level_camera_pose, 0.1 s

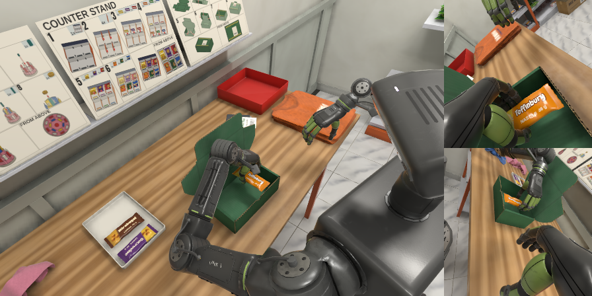R 331 673 718, -10 99 -3, -96 -10 -28, 80, tips 15 -1 124, 21 94 125, 4 94 125, -13 95 122, -28 96 107. L 56 729 599, -1 100 -1, -68 -1 -73, 47, tips 15 -15 124, 21 -77 125, 4 -77 125, -12 -75 121, -27 -74 109. Base. Camera 816, -4 70 72, 100 6 0
R583668429490599497404490472080t500500500i500500500m500500500r500500500l500500500 L514682400499600499432499427047t500500500i500500500m500500500r500500500l500500500 B500500500

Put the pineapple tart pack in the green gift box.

Rm500499500r500499500 L514693400500600500432500426032t501482497i501510498m500506499r500501500
